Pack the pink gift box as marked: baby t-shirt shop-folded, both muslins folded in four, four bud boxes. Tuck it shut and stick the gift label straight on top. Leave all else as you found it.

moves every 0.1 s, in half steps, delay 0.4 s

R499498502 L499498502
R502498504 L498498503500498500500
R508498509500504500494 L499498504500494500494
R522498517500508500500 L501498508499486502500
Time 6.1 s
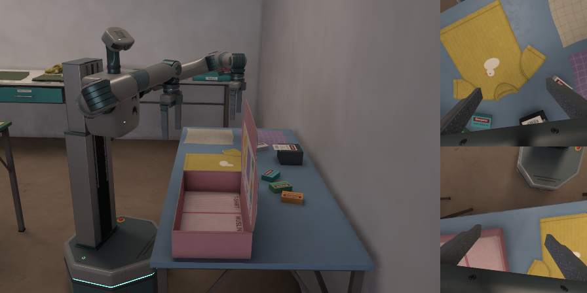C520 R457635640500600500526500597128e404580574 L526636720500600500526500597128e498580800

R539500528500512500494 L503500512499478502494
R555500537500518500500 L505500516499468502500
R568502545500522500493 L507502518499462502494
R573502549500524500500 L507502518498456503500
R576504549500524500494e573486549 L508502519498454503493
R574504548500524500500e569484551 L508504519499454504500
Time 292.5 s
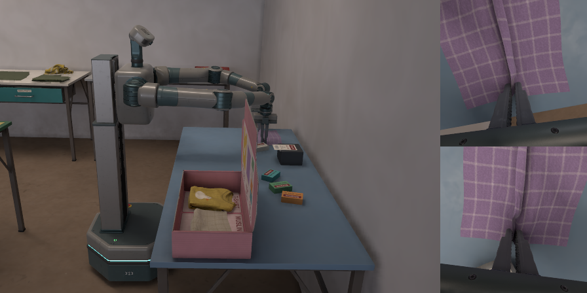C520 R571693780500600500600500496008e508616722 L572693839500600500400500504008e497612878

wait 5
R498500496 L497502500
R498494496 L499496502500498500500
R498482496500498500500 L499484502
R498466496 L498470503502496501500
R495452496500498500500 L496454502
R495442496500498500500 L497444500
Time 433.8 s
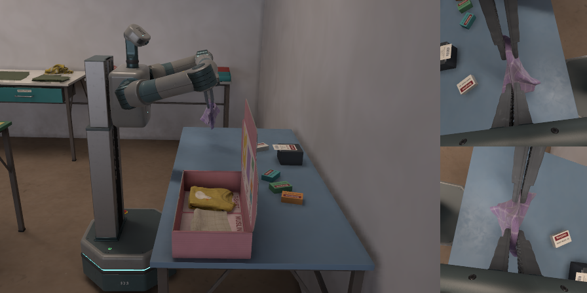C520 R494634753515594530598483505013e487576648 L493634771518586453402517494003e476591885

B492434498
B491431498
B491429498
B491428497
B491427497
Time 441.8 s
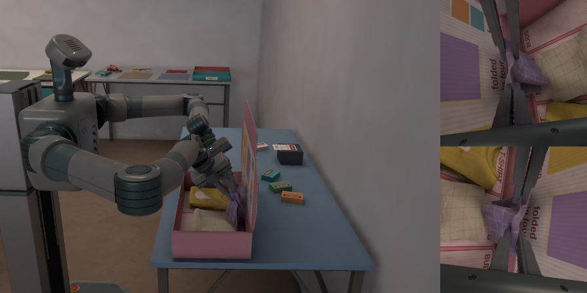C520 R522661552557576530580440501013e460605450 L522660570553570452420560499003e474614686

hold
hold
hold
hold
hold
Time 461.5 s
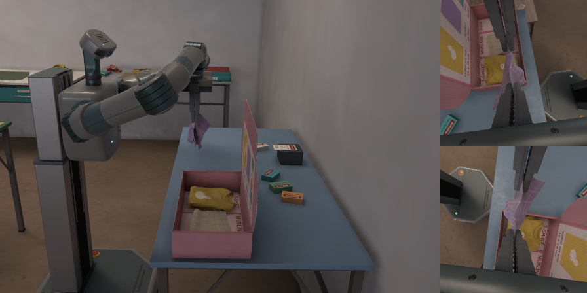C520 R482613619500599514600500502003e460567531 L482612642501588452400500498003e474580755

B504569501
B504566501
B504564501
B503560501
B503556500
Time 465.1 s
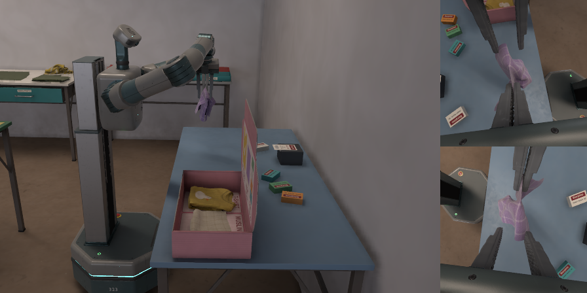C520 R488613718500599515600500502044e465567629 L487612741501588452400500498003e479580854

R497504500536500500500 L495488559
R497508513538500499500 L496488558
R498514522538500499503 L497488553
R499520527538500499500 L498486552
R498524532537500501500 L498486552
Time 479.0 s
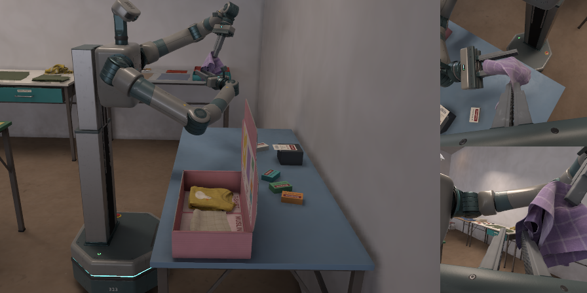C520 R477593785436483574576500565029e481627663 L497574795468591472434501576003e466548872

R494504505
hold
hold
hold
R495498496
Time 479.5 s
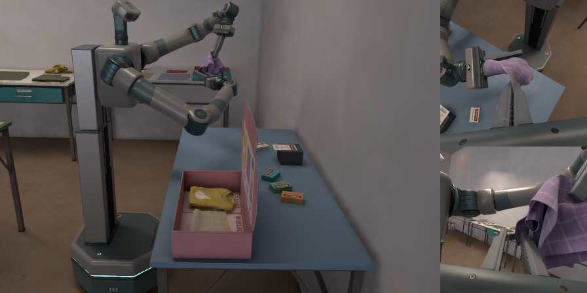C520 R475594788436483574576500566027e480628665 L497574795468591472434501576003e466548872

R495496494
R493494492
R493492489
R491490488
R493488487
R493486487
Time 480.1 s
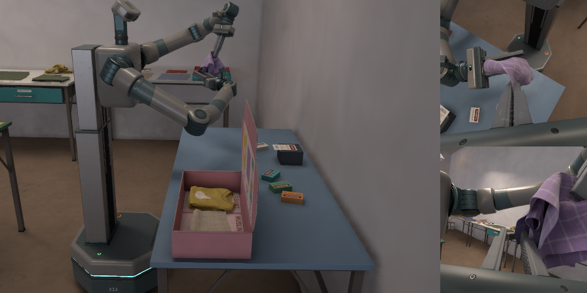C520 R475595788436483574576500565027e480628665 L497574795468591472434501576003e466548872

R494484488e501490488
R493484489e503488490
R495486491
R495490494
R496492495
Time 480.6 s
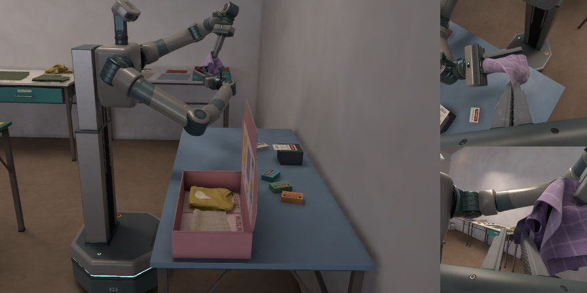C520 R474593787436483575576500565027e480628663 L497574795468591472434501576003e466548872

hold
L497498498
hold
hold
hold
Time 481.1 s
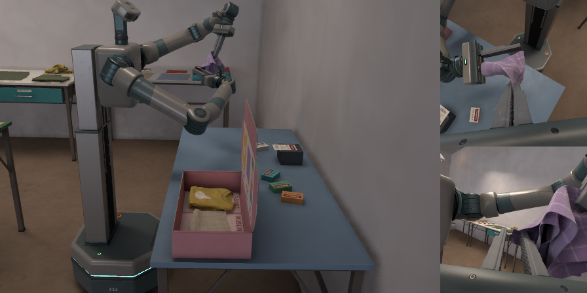C520 R473591785436483574576500565027e480626661 L497574795468591472434501576003e466548872

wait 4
R497496498499502502503
R495496496496502505508
R494494495491504511500
R491492493487504517507
R489490491483506522500
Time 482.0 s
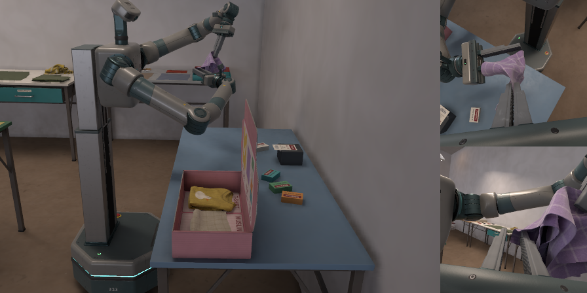C520 R473591785436483574576500565027e480626661 L497574795468591472434501576003e466548872

R489488491479508527500
R492488494480508530500
R494488498478508531500
R498488499480506532500
R500488500480506532503
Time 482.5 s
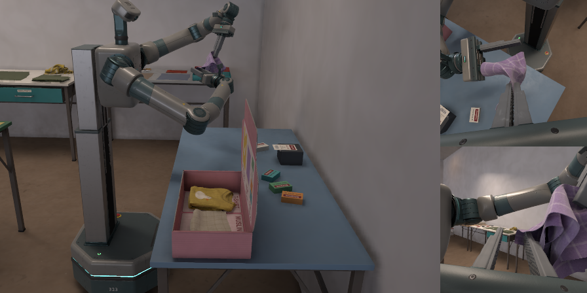C520 R472590784439482577577511563042e480624658 L497574795468591472434501576003e466548872

R502488501481504534500
R502486501481504534500
R499488502481504534500
R499488502480506532500
R500490500480506532500
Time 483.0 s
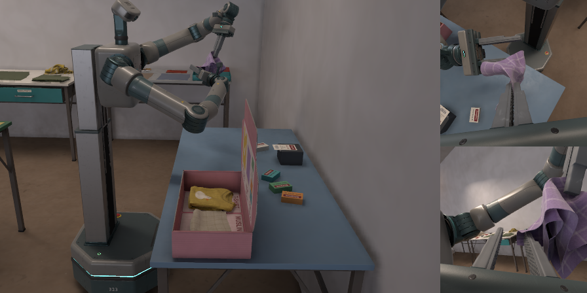C520 R472587784447482583574537556045e479620651 L497574795468591472434501576003e466548872

R500492500481506534500
R500492500483504535500
R502492501483502535497
R502492501485502536500
R502492501486502535500
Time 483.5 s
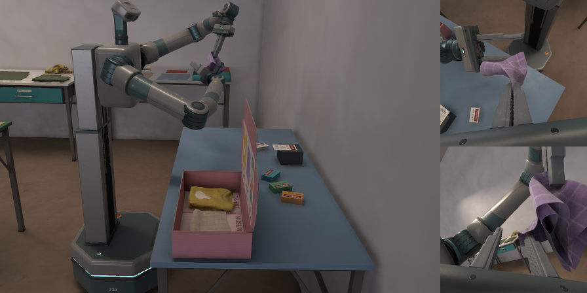C520 R472585785454482587564561546045e479615646 L497574795468591472434501576003e466548872

R502494501486502535500
R502492501486502535500e501478488
R503494502485500536500e503476490
R503494502485500536497
R503496502487502533500
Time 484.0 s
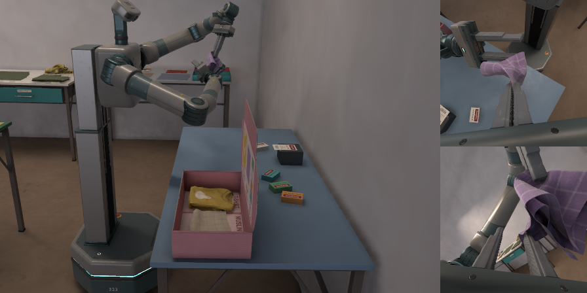C520 R473584785461482590547581536042e480610643 L497574795468591472434501576003e466548872

R503496502490502530500
R502498501493502522500
R500498500493500515500
hold
R498498499498500503500
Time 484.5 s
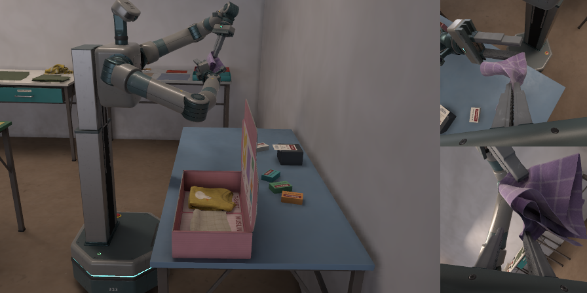C520 R474583786466482592525593527039e480606641 L497574795468591472434501576003e466548872

hold
hold
hold
hold
hold
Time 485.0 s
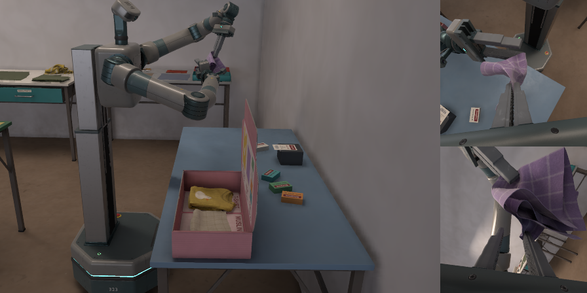C520 R475583786468483593514596523039e480604640 L497574795468591472434501576003e466548872

R497500500500500500491
R499502502
R500506503500500500483
R500508503
R500510503500500500491
R500512503
R500512503500500500495
R499512502
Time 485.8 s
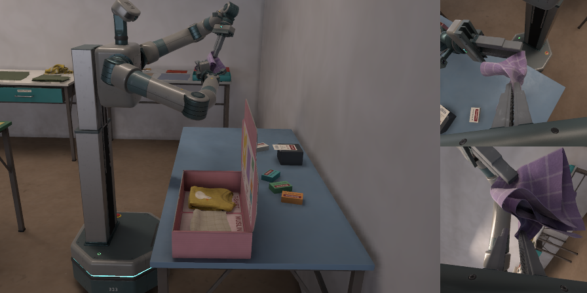C520 R475584786469483593514596523021e480604641 L497574795468591472434501576003e466548872

R499510502500500500495
hold
R498504499
R498502499
hold
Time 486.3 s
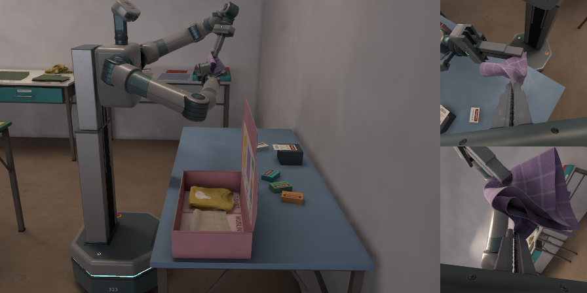C520 R476586787469483593514596523004e480606641 L497574795468591472434501576003e466548872

hold
hold
hold
hold
hold
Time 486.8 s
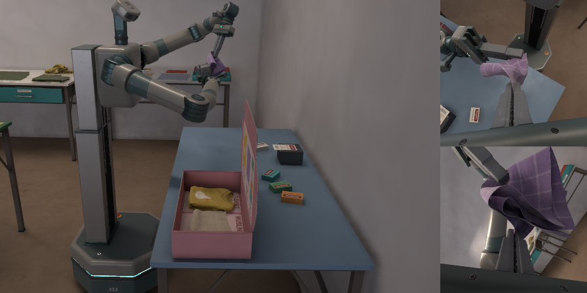C520 R476588787469483593514596522002e480607642 L497574795468591472434501576003e466548872

hold
hold
hold
L497498498500500500537
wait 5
L498494503
R498498496 L498490509500502500505e496488499
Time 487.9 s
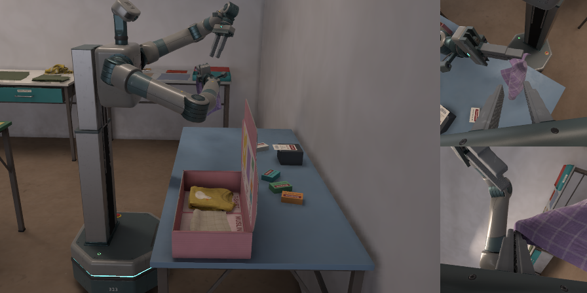C520 R476587787469483593514596522002e480607642 L497574795468590472434501576040e466548872

R498498493 L500480520e488476503
R497496490500500497500 L502474530500500500500e479466507
R497498485495496491500 L502478537496494502500e477480517
R499500482488492483500 L502488540489490504500
R503502480480488477500e514406488 L501502541485486506500
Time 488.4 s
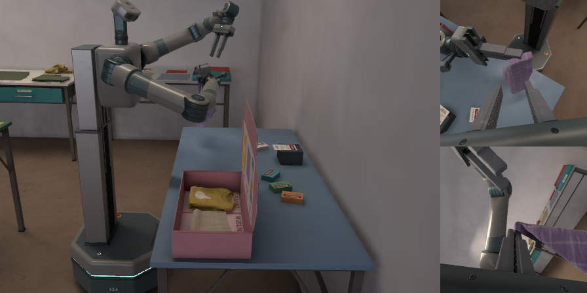C520 R476588787469483593514596522002e480607642 L497574796468590472435501576045e466547872

R508504481476486472500e516392495 L501510541483484509503
R509504479475486470500e514386498 L498516539483484509500
R510502477475486470500 L497522536481484508500
R512502474476486472500 L495526532481484508500
R514500475476484472500 L494528531481482508500
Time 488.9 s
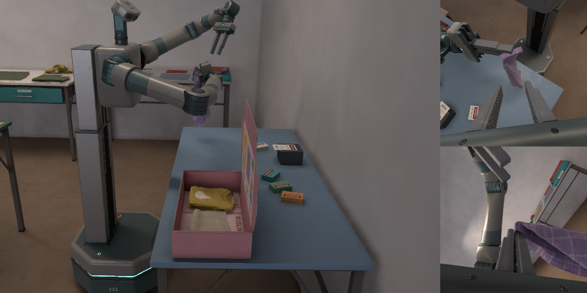C520 R476588784463492593522596517002e481599639 L498571804467588465431503572045e461545877

R515502474476484472500 L495532526481482508500
R515502474475486470500 L493534522481482508503
R514504473475486470500 L492534514483484509500
R514504473475486470500 L489534507483484509500
R512504471476486472500 L489536501483484509500
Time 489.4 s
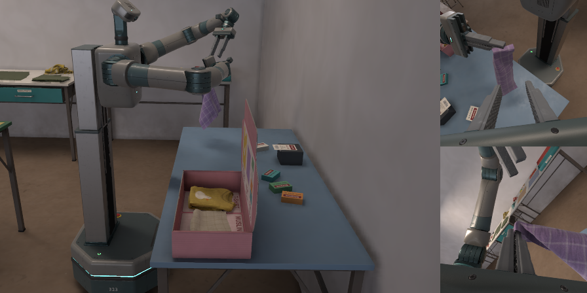C520 R479589780454516588540591504002e483578639 L498576811467580449422508563048e454554887

R513502470476486472500 L487540497481484508500e465538531
R512502469476486472500 L488546496481484508500e464536530
R511502466476486472500 L485552493481484508500
R511504466476486472500 L485558493481482508500
R511504466476486472500 L486560492482482507500
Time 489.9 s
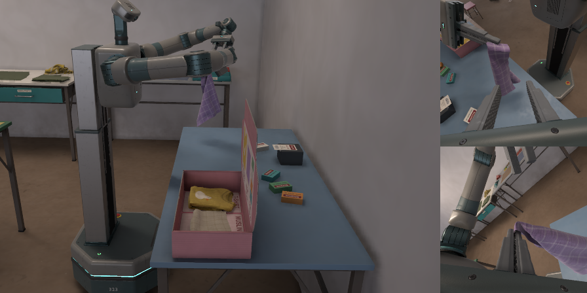C520 R483590775452540578558581495002e483562643 L496584814469570436415510552051e447563895

R511504466476486472500 L486562492482484507500
R511502466476486472500 L488562493484484508500
R510502467476486472500 L488564493483484509500
R509502469476486472500 L489564491483484509500
R508504471476486472500e486444527 L490562490481484508500
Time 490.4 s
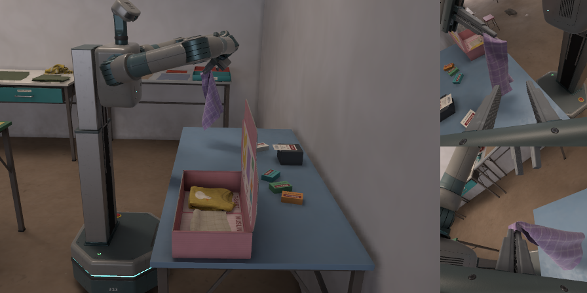C520 R486591768455561565574567489002e481549646 L494596813474559424409511540051e438571902

R506504472476486472500e485444529 L492560491482484507500
R505504474476486472500e485446532 L491558488482484507500
R505504474476484472500e485450532 L493558487483484509500
R506504476476484472500 L493556482483482509500
R506504476476486472500 L495554481483482509500
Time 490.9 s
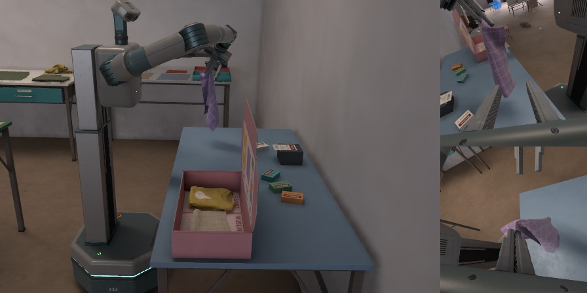C520 R488592762463579549587548487002e478537650 L492609812480547414404510528051e430579906

R506504479476486472500 L493552477481482508500
R506502479478486470500 L494552475481482508500
R505504481478486470500 L492552471481484508500
R505504481476486472500 L493552469484484508500
R503504482478486473500 L495546471484484508500
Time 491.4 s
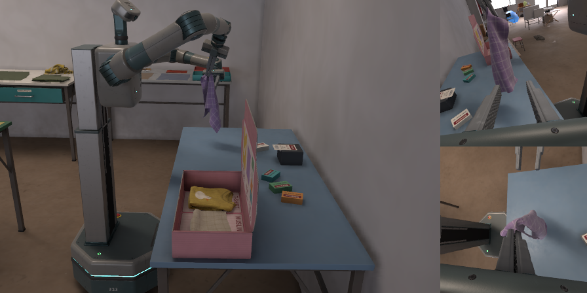C520 R490593758476592532595528491002e475526656 L491621809488534407401507515051e424586909

R504502485480488477500 L495540474485486506500e500524497
R503502490485490481500 L496530479489490504500e501514498
R502500491490494487500 L495520484493492502500
L497510490496496502500
hold
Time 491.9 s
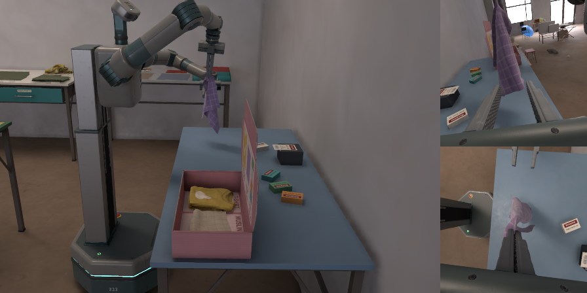C520 R491594754493599515600507498002e471517663 L491632803498521402400502503051e421592909

hold
hold
hold
hold
hold
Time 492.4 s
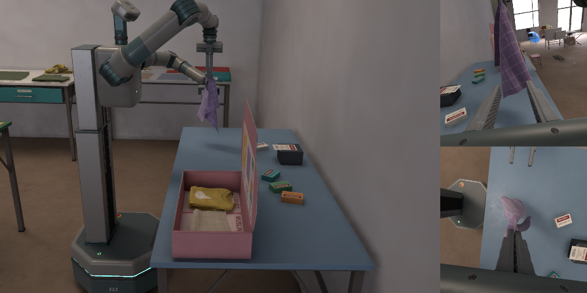C520 R492594753499600509600500501002e469513666 L490636801502517401400500498051e421594909

hold
hold
hold
hold
hold
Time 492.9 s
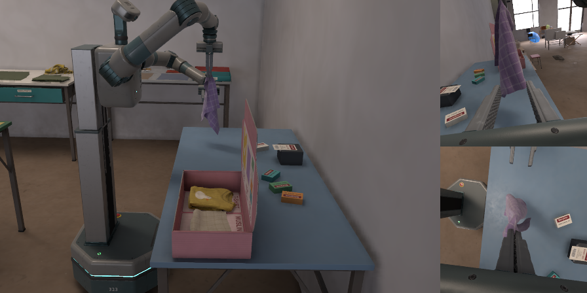C520 R492594754499600509600500501002e469513666 L490636801501517401400500498051e421594909

hold
hold
hold
hold
hold
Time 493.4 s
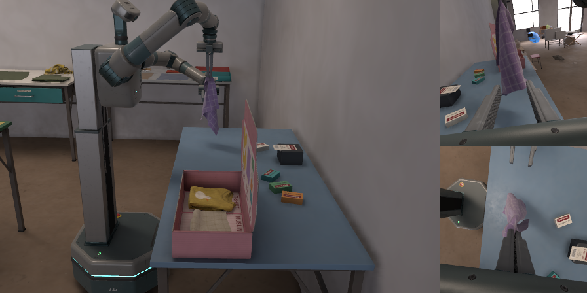C520 R492594754499600509600500501002e469513666 L490636801501517401400500499051e421594909

hold
hold
hold
hold
hold
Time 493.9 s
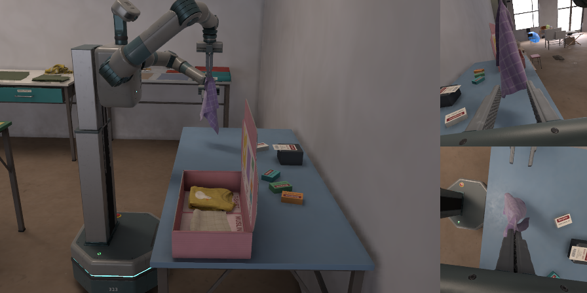C520 R492594754499600509600501501002e469513666 L490636801501517401400500499051e421594909

hold
hold
hold
hold
hold
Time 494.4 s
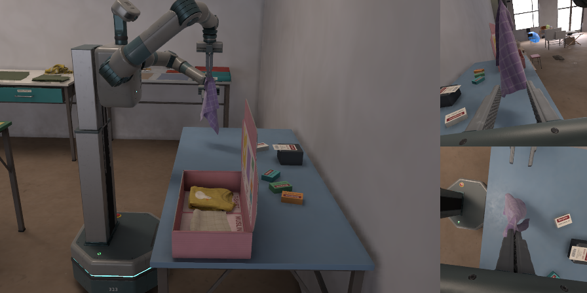C520 R492594754499600509600500501002e469513666 L490636801501517401400500499051e421594909

hold
hold
hold
hold
hold
hold
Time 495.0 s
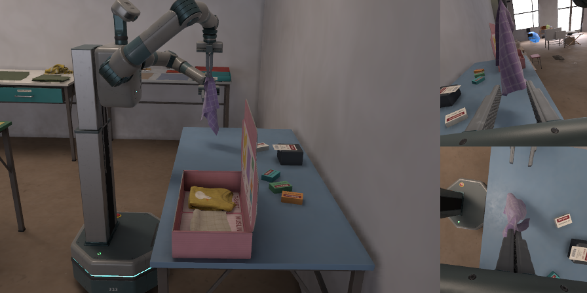C520 R492594754499600509600500501002e469513666 L490636801501517401400500499051e421594909

hold
hold
hold
hold
hold
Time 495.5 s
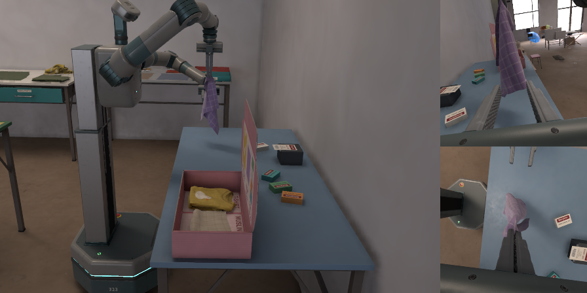C520 R492594754499600509600500501002e469513666 L490636801501517401400500499051e421594909

R497498498500504500500 L497498498
R497498498500508500500 L495500496500498500500
R497498498501518498500e491488508 L491502498500496500500
R497498498501526498500 L490504500498492499500
R497498498500536497500 L487506500498490499500
R497498498500542500500 L486506499496490499500
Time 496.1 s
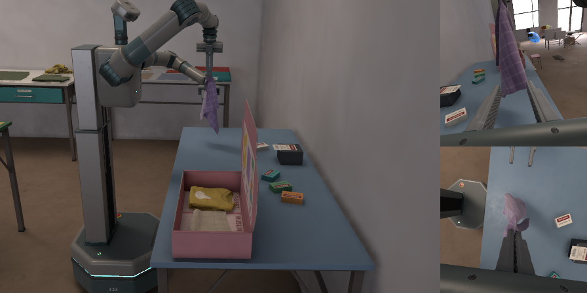C520 R492594753499600509600501500002e468513666 L490636801502517401400500498051e421594909

R498498499500546500500 L485506496496490499500
R500498497500548500500 L485508496496488499500
R500498497500548500500 L486508495497488500500
R498498496501548498500e480472520 L488508496497488500500
R497500498500548500500 L489508494497488500500
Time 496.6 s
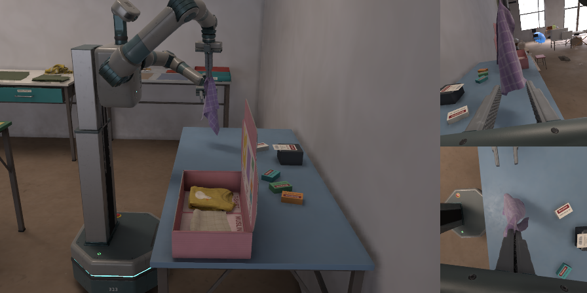C520 R491594754502600509598500478002e466510668 L488637801507515401400500493051e417594910

R497498498500548500500 L491508493496490499500
R497498498500548500500 L491508493496490499500
R500498497501548498500 L493508492496488499500
R498498496501548498500 L495508491497488500500
R497498498500548500500 L496508489498488499497
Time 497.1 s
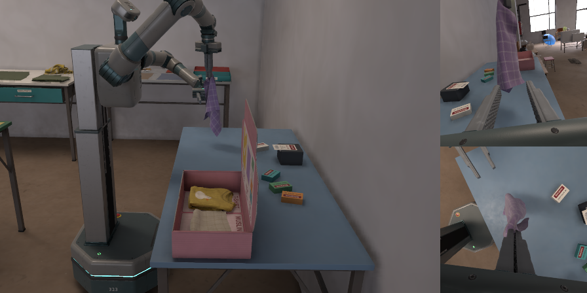C520 R492594754504600507585500447002e461504670 L486639800516513402401500484051e413595911

R497498498500548500500 L497506488497488498500
R497498498500548500500 L497508488497488498500
R500498497500548500500e475476532 L498508486496488499500
R497498498500548500500 L498508483496490499500
R498498496498548499500 L496508482496488499500
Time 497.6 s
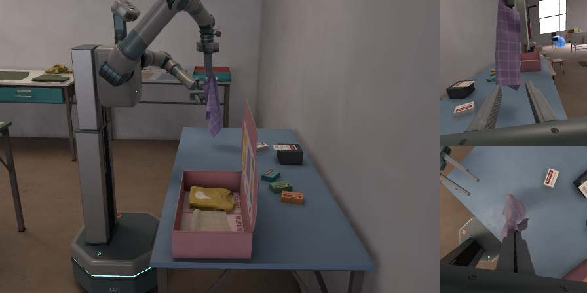C520 R492594754507600506561500421002e457499674 L485641799523510403403500476048e410596911

R497498498498548499500 L495508481497488498500
R498498499501548498500 L496508479497488498500
R498498499501548498500e490492523 L498508480498488499497
R497498498500548500500 L497508478497490500500
R498498496500548500500e498498519 L496508476497490500500
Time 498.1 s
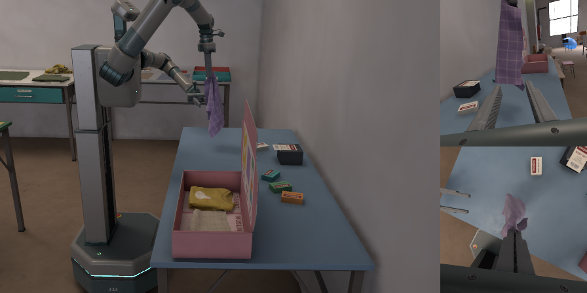C520 R492595753508600503531500405002e452495680 L485643796532507405405500468048e409599911

R498498496500548500500 L496508476496490499500
R497498498500548500500e502502514 L496506476497488498500
R497498498500548500500e508506509 L498504476497488498500
R497498498500548500500e514510505 L500504474497490498500
R498498496500548500500 L502504471497490498500e491552485
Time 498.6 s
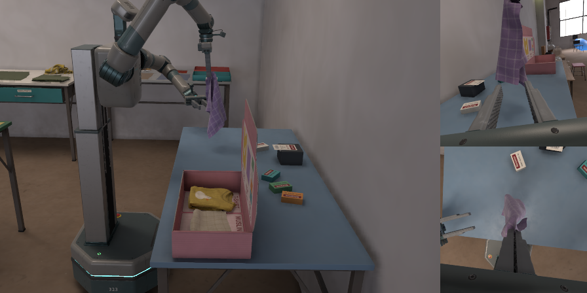C520 R492594754509600500497500400002e449492685 L485645792539504408408500461045e408603911

R500498497500548500500e506504512 L505504471497490498497e488558483
R498498499500548500500 L508504471497490498500e485564481
R496498499500546500500e505502514 L509504469497490498500e487566477
R497498498498546499500e502500514 L511504466497490498500e484576472
R497498498498548499500e507506511 L514504463497490498500e480582467
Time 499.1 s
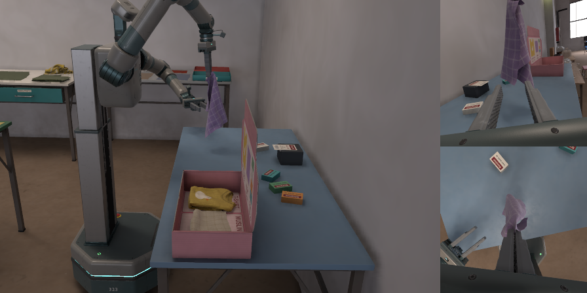C520 R492594753508600497463500407002e449492686 L485646787546501411411500454045e407610909

R497500498500548500500e511508506 L515502461497490498500e478588460
R497500498500548500500e514510501 L517502462497490498500e477586457
R500498497501544498500 L515502464498490499500e480580457
R500498497501538498500 L515502468497492500500e485570458
R497498498500530500500 L511500476498494499500
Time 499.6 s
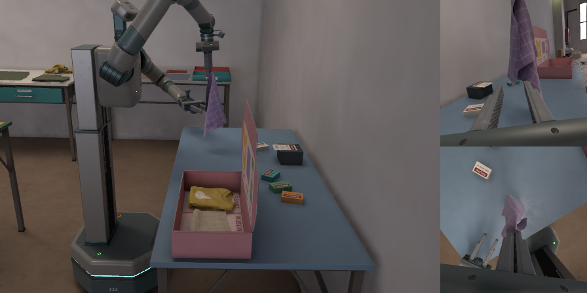C520 R492594754506600494434500425002e449492689 L488648780552499414414501448042e404625904

R497498498500520500500 L508498483498496499500
R497498498500512500500
L499498494500498500500
hold
R497498498
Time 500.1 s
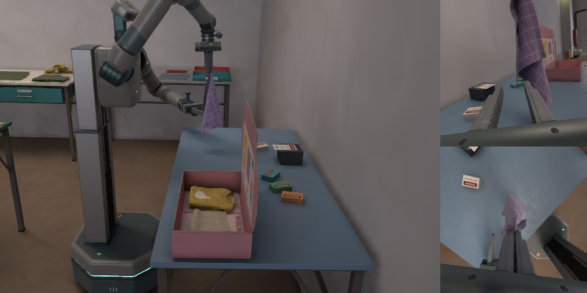C520 R492594753505600493416500446002e449492690 L491648774556496417417500444042e400640896

hold
hold
hold
hold
hold
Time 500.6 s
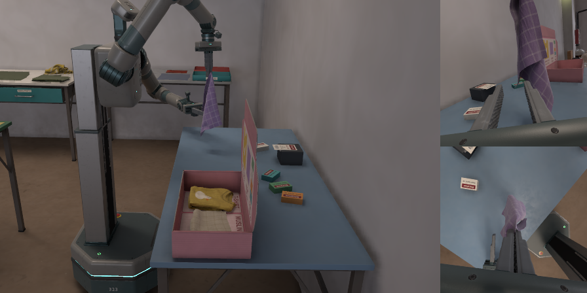C520 R492594753504600493414500449002e449492691 L492648774557496418418500443042e399643894

hold
hold
hold
hold
hold
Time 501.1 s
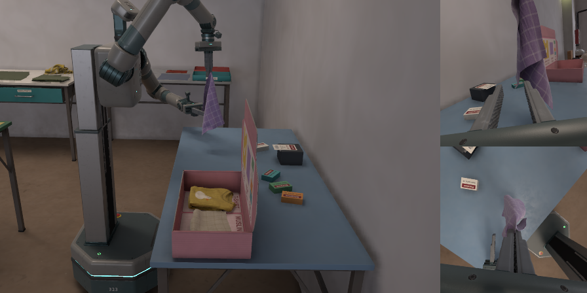C520 R492594753504600492414500449002e449492691 L492648774557496418418500443042e399643894

hold
hold
hold
hold
hold
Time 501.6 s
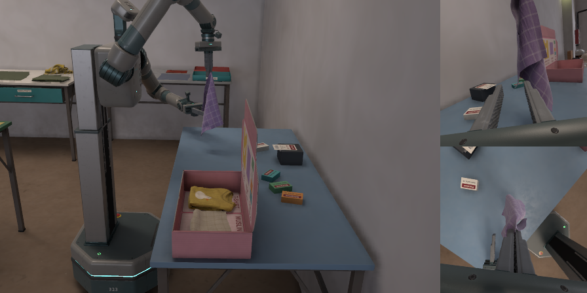C520 R492594753504600492414500449002e449492691 L492648774557496418418500443042e399643894

L499498494
L501498488
L503498480
L506496472
L510494465
L512494459
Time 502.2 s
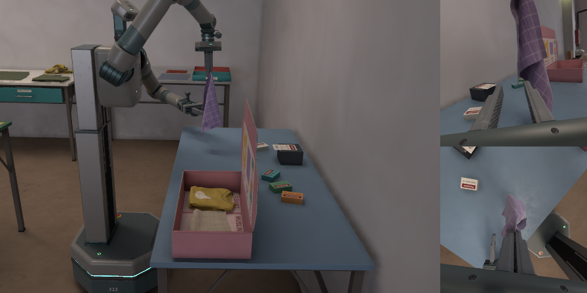C520 R492594753504600492414500449002e449492691 L492648773557496418418500443042e399643894

L513496457
L514496455500500500497e532530469
L516496457
L519496456
L520494458
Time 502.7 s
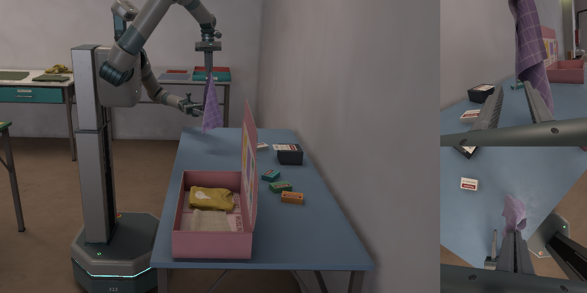C520 R492594753504600492414500449002e449492691 L494648768557496418418500443042e402648889

L520496458
L520496458e542512472
L521496460500500500497e545508474
L521496463e542506475
L520496468e536508477
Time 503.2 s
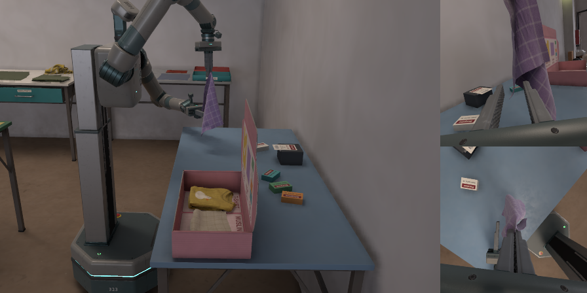C520 R492594753504600492414500449002e449492691 L498647759557496418418500443039e408654882

L514498475e528506481
L509498482e518504486
Le511502493
hold
hold
